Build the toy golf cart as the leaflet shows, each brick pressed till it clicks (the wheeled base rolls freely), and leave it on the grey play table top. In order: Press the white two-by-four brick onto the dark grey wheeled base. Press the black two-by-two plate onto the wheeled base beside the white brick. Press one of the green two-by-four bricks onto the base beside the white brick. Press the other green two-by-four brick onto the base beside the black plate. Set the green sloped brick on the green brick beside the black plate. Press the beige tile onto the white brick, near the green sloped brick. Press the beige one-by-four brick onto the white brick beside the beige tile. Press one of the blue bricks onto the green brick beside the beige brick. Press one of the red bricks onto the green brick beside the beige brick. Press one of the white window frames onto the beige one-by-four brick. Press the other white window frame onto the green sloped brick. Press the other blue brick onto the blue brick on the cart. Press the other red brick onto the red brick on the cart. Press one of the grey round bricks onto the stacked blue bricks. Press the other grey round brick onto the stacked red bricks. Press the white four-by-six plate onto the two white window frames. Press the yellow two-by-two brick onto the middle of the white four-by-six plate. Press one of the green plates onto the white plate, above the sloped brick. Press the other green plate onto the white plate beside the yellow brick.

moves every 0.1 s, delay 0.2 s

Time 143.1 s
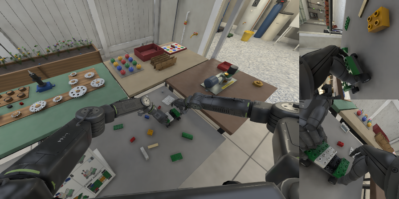C550 R546645356500600499443501582044t513500602i513577601m505536563r492534555l482533550e607568290 L525654341551579535443500582043t513499605i512425605m506463561r492466554l483467549e446585298 E496549

Rt500505494i500496494 Lt500492500i500508500m500500499r500500499l500500499
Rt500505493i500496494 Lt501488500i501512500m500500497r500500498l500500498
Rt500505494i500495495 Lt501491500i501510500
Rt500504496i500495497 Lt501494501i501507501m500500497r500500498l500500498
Rt500505498i500495499 Lt500496500i500505500m500500497r500500498l500500498
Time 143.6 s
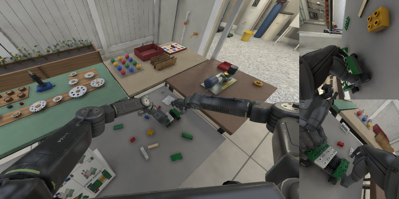C550 R546645355500600499443501582032t513508592i513569592m505536563r492534555l482533550e607568290 L525654341551579535443500582041t513497605i513425605m506463558r492466553l482467547e446585298 E496549

Rt500504499i500495500 Lt500497500i500504500m500500499
R501501500t500503499i500495500 Lt500496500
R503505502t501505500i501495500 Lt500496500m500500501l500500501
R504508504501500500500t501505500i501495500 Lt500497500i500503500m500500502r500500501
R505509505i501495500 Lt500498500
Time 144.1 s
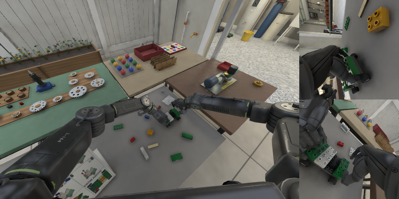C550 R546646356500600499443501582022t513514591i514562592m505536563r492534555l482533550e607568290 L525654341551579535443500582042t513498604i513425605m506463557r492466551l482467546e446586298 E496549

R503506504i500495500 Li500502500m500500502r500500502l500500501
R502503502t500502500i500495500 Li500502501l500500502
Rt500503500i500495500 Lm500500502
Rt500504500i500495500 Lt500499500r500500501
Rt501504500i501495500 Lt500497500i500504500
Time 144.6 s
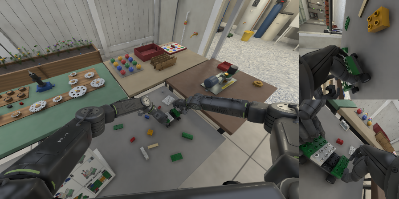C550 R548649358500600500443500582014t514519591i515554592m505536562r492534555l482533550e606569291 L525654341551579535443500582042t513498604i512425605m506463560r492466553l482467548e446585298 E496549

Rt501504500i501495500 Lt500492501i501508500m500500499l501500499
Rt501504500i501495500 Lt500488501i501512500m500500497r500500498l501500498
Rt500504500i500495500 Lt500491500i501509500
Rt500504500i500495500 Lt500493500i500507500m500500497r500500498l500500498
Rt500504499i501495499 Lm500500497r500500498l500500498
